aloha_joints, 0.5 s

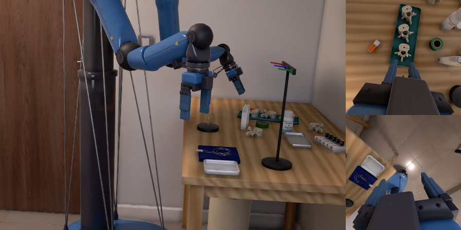R joints 9 30 84 0 -114 -9, 594 -296 249, 0 0 -100, 0 -100 0, 94. L joints 74 1 98 24 -81 -53, 285 605 129, 47 18 -86, 36 -93 0, 33. Torso joints 845. Base. Camera 1273 -1354 584, -56 78 -27, 80 59 5
[1.292, 0.019, 1.713, 0.419, -1.409, -0.929, 0.35, 0.155, 0.531, 1.464, 0.000, -1.995, -0.155, 1.00, 0.845, 0.000, 0.000, 0.000]

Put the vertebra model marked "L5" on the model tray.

[1.299, 0.021, 1.759, 0.421, -1.459, -0.916, 0.42, 0.155, 0.531, 1.464, 0.000, -1.996, -0.155, 1.00, 0.845, 0.000, 0.000, 0.000]
